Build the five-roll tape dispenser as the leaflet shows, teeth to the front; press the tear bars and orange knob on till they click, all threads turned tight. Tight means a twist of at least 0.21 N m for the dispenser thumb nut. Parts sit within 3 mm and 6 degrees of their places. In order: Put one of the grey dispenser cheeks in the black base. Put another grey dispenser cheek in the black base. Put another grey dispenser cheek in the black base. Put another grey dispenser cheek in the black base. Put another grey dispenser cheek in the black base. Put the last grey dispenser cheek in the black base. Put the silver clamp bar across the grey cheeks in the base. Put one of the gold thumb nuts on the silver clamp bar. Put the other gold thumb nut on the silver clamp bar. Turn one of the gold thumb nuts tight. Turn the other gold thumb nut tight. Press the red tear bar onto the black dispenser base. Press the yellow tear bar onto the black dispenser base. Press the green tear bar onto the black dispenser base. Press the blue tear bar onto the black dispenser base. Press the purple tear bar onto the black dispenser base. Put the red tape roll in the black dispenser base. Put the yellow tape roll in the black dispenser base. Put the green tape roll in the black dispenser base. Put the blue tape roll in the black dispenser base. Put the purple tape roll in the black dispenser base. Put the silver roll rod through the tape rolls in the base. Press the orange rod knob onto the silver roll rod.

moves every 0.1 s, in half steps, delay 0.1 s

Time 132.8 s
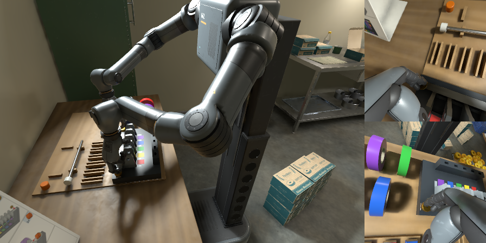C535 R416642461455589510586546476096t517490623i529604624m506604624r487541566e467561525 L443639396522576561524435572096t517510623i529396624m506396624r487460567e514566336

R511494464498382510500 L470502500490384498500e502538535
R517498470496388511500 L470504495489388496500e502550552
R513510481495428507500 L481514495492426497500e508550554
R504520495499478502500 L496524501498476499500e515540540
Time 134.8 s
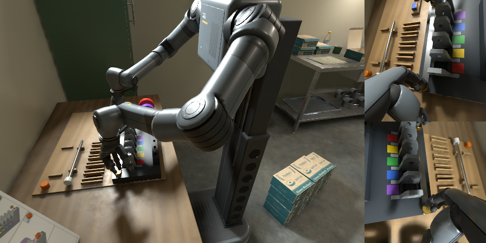C535 R434643466532585543446553435096t517490623i529603624m506604625r487541566e484575532 L447642380536586463564449442095t517510623i529398625m506400625r487460567e511558333

R510512472509620482500m500506500 L466516481508620501500m500490498
R506512472504622482500 L461518490505620498500
R501512473499620485500 L461516503503620497500m500490498
R497514473498620489500m500505500 L462516512501620498500
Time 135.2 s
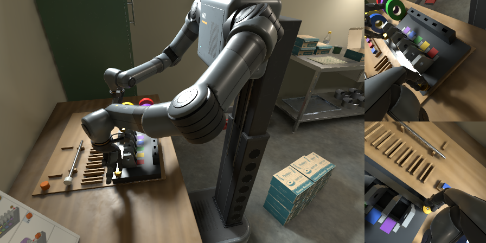C535 R437642458561580502420561500096t517490623i529604624m506605625r487541566e489583524 L439643376494589456495455411096t517510623i529395624m506398625r487460567e506553334

R492514474497620490500e541536462 L467514522497620501500e452492540
R488516474498620493500e543534458 L472514530495620502500m500490499
R484516475499620496500m500504500e542534447 L481512534494620506500i500497499
R478516477501620498500e540530436 L490512535495620509500i500498499
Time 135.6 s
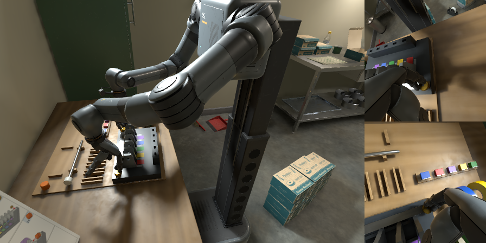C535 R434642452540578453450562561096t517490623i529604624m506605624r487541566e498591516 L430643381462589477428455447096t517510623i529394623m506397624r487460567e496551342

R473518482503620497500e532524429 L500512536498618512500i500499500
R471518487506614496500m500503500e510512442 L507512532501614515500e496480492
R480518491503576497500m500502501e497502473 L506512519502576511500i500501500m500491499e499482491
Li500502500
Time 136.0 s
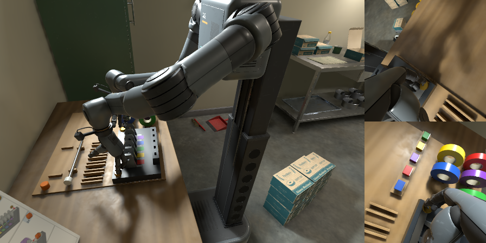C535 R427643449491582443515557581096t517490623i529604624m506606624r487541566e503595503 L430642391451586515417448521096t517510623i529393623m506396624r487460567e493547343

R498516495494508498500 L498516499501506503500i500503501
Rm500502501
R498514493m500502501 L497514497i500505502
R498504495 L497504497i499506502m500492500
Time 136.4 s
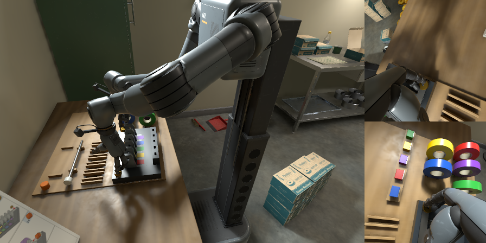C535 R426643449484583446525556579096t517490623i529604624m506605624r487541566e502595502 L430642392452585521421448531096t517510623i529393623m506395624r487460567e492546343

R499492496494496500500 L496494494501496503500
R510490497491458501500 L493494483501456498500i500500501
R525492503487412500500m500498500 L493498468498410493500m500496499
R533496510488390498500e480478574 L500502464500388489500i500499500m500500499
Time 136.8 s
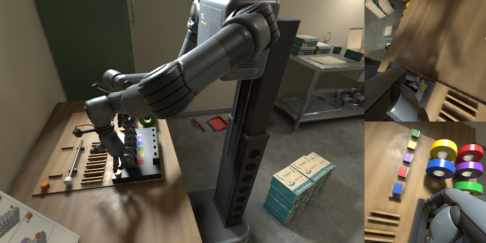C535 R426642448492581442514558580096t517490623i529604624m506607625r487541566e502595504 L429641390450586515417448520096t517510623i529398625m506389625r487460567e493546342

R531498515490384498500m500498500 L507502464502384490500m500505500e512508491
R524500517492382497500 L513502464502384494500m500507501e520504480
R520500520497382497500 L521504465503382497500e530504470
R517500523500382500500 L532502471503382499500
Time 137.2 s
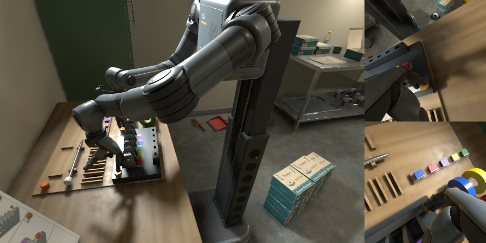C535 R434641451542577452452564560096t517490623i529604624m506605625r487541566e496589518 L430642381461589475428454448096t517510623i529397625m506393624r487460567e495548341

R514500526501382503500 L537500479497382501500
R509500529500382506500 L541498492494384500500
R503502533499384508500 L542498502494384500500
R496504535497384509500 L538496514490382498500
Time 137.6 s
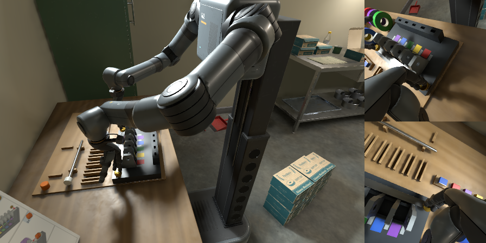C535 R438641458563578502422563500096t517490623i529604624m506605625r487541566e487581526 L439642376495589454494454412096t517510623i529397624m506395625r487460567e504549333

R490504533494382511500 L533498520489382496500e517514493
R483504528490382511500 L525496526490382492500e508516503
R476504525488384509500 L519496530491382488500e505524510
R467504520488384504500 L511496534494382487500e502526513
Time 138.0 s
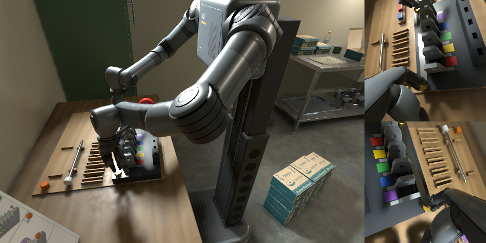C535 R434641467528584547454554430096t517490623i529604624m506605625r487541566e481571534 L448640381542584466567446449096t517510623i529397624m506395625r487460567e509554332

R463506514487382502500 L505498534496382488500e502526513
R462504505487382500500 L497498533498382489500e503526514
R462502495492382499500 L491498531502382490500e509528512
R464502483494382498500 L486498527503382492500e514528507
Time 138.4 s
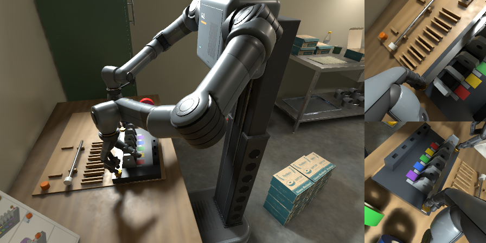C535 R426642470489588546517548414096t517490623i529604624m506605625r487541566e476565534 L450640388561579507578439510096t517510623i529397624m506395625r487460567e509558334

R468502476496382499500 L481500523502382494500e519528507
R476498468500382500500 L478500520501382498500e523530508
R484498462501382503500 L476500515499382502500e524532511
R493498461500382506500 L473502509496382501500e520536516
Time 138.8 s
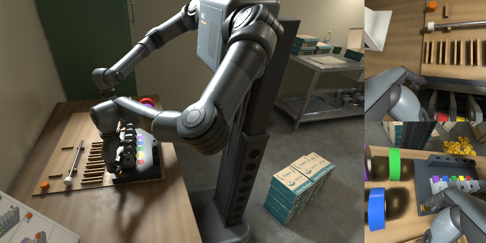C535 R417643464459589520579545458096t517490623i529604624m506605625r487541566e468561527 L445639395535576554540435565096t517510623i529397624m506395625r487460567e513565336

R501496462499382508500 L472502507494382500500e510538525
R512496466498382510500 L470504500490382498500e502538535
R517498470496388511500 L468504495488388498500e502550554
R513510481495428507500 L480514497492426497500e509552557
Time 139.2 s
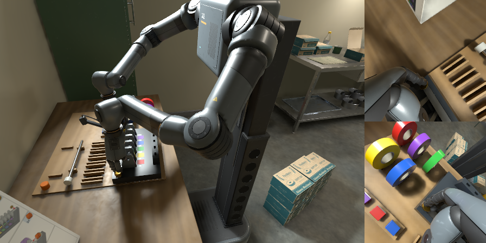C535 R417642454454586478580550534096t517490623i529604624m506605625r487541566e463558522 L437640396482579559474438574096t517510623i529397624m506395625r487460567e516573341

R506520494497478501500 L496524501498476499500e515538540
R495518509501540496500 L512518502504540501500e515508499
R482518521505592491500m500501500 L523512506509592503500m500499500e510484465
R481518529504616489500m500503500 L528512504512614502500e504468455
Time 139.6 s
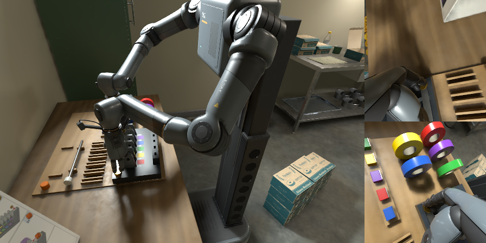C535 R419643452458585469570552548096t517490623i529602625m506602625r487541566e463557522 L435641396471580552459441569096t517510623i529397625m506398625r487460567e518579348

R487516536501620492500i500503499 L530512500513620500500i500498499m500497499
R497516537498622495500m500504500 L527512495511622498500
R505516540497622497500m500504500 L526512492508622496500i500496499
R515514535498622499500i500503499m500505500 L526512488505620498500i500495499m500497500
